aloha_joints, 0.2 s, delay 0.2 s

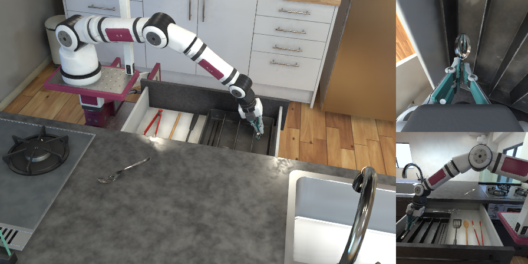R joints -76 70 12 56 10 36 68, 342 769 763, -23 36 -90, 2 -93 -38, 5. Torso joints 361. Camera 1664 768 1803, -76 -14 -64, -21 98 3
[-1.334, 1.226, 0.214, 0.980, 0.167, 0.620, 1.187, 0.04, 0.361]

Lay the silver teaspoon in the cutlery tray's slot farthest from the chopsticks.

[-1.344, 1.373, 0.200, 0.799, 0.167, 0.653, 1.191, 0.00, 0.361]
